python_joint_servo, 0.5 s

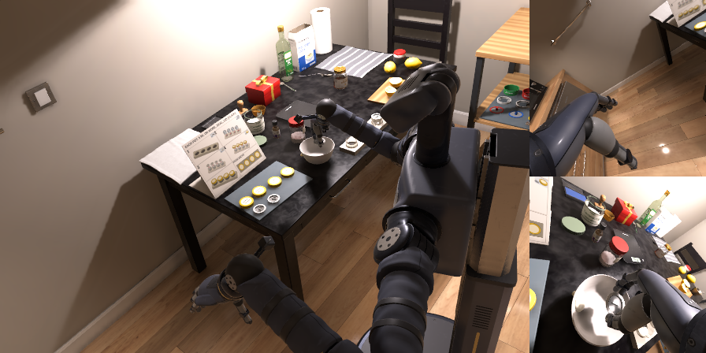R joints 18 40 9 100 9 -98 47, 509 -533 842, 1 0 -100, 52 -85 1, 43, tips 15 18 124, 24 76 125, 6 77 125, -10 40 64, -21 39 58. L joints 47 99 -31 121 93 -65 19, 431 400 1028, 0 0 -100, -99 17 0, 96, tips 15 12 123, 21 -106 124, 4 -106 125, -13 -107 122, -28 -104 102. Torso joints 619. Base. Camera -2 895 1875, 38 -69 -61, -92 -37 -15
right.servo_j([0.322, 0.692, 0.153, 1.747, 0.158, -1.716, 0.829])
right.gripper.move(0.043)
right.move_thumb(0.015, 0.018, 0.124)
right.move_index(0.024, 0.076, 0.125)
right.move_middle(0.006, 0.077, 0.125)
right.move_ring(-0.010, 0.040, 0.064)
right.move_little(-0.021, 0.039, 0.058)
left.servo_j([0.824, 1.731, -0.541, 2.120, 1.622, -1.140, 0.324])
left.gripper.move(0.096)
left.move_thumb(0.015, 0.012, 0.123)
left.move_index(0.021, -0.106, 0.124)
left.move_middle(0.004, -0.106, 0.125)
left.move_ring(-0.013, -0.107, 0.122)
left.move_little(-0.028, -0.104, 0.102)
torso.move(0.619)
base.move(0.000, 0.000, 0.000)

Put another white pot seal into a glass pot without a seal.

right.servo_j([0.114, 0.797, 0.446, 1.742, 0.342, -1.610, 0.627])
right.gripper.move(0.042)
right.move_thumb(0.015, 0.019, 0.124)
left.servo_j([0.824, 1.731, -0.542, 2.119, 1.622, -1.139, 0.324])
